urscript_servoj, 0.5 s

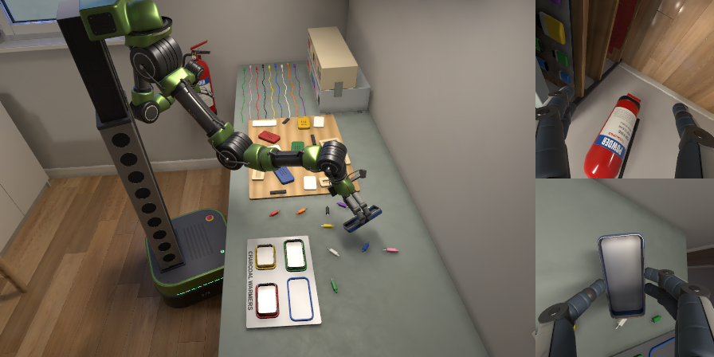R joints 49 34 74 18 -99 43, 537 -731 969, 29 -58 -76, -17 -81 56, 49, tips 0 -33 145, 12 33 147, -12 33 146. L joints 33 -23 128 -28 -111 -35, 282 427 865, 33 34 -88, -94 6 -33, 126, tips 0 75 145, 12 -74 147, -12 -74 147. Torso joints 651. Base. Camera 21 -1331 1813, 25 70 -67, 92 -38 -6
servoj([0.8556, 0.6014, 1.2996, 0.3076, -1.7293, 0.7447]) # right
rq_move(156) # right
set_thumb([0.000, -0.033, 0.145]) # right
set_index([0.012, 0.033, 0.147]) # right
set_middle([-0.012, 0.033, 0.146]) # right
servoj([0.5793, -0.3989, 2.2324, -0.4938, -1.9298, -0.6084]) # left
rq_move(0) # left
set_thumb([0.000, 0.075, 0.145]) # left
set_index([0.012, -0.074, 0.147]) # left
set_middle([-0.012, -0.074, 0.147]) # left
set_torso([0.651])
set_base([0.000, 0.000, 0.0000])

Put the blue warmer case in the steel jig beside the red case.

servoj([1.1137, 0.6574, 1.1993, 0.4550, -1.5177, 1.4655]) # right
rq_move(187) # right
set_thumb([0.000, -0.022, 0.143]) # right
set_index([0.012, 0.023, 0.145]) # right
set_middle([-0.012, 0.023, 0.144]) # right
servoj([0.5796, -0.3981, 2.2314, -0.4941, -1.9298, -0.6086]) # left
set_base([0.000, 0.000, -0.0001])
